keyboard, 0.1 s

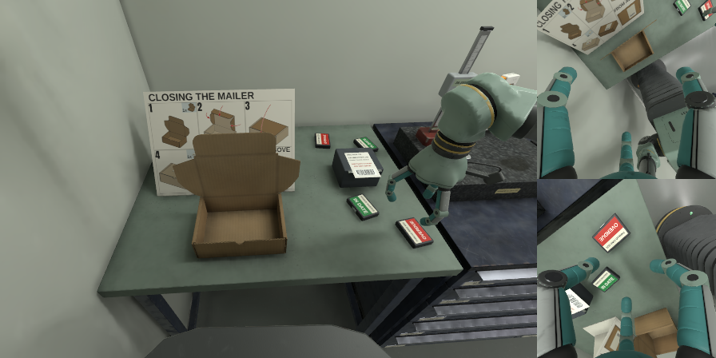R 326 428 366, 0 100 0, -83 0 -56, 78, tips 0 -51 147, 39 23 147, -39 23 147. L -109 28 394, 0 100 0, 100 0 2, 142, tips 0 82 147, 71 -41 147, -71 -41 147. Base. Camera 571, 0 69 72, 100 0 0

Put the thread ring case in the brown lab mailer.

R> d11 f15 w1 q2 z3
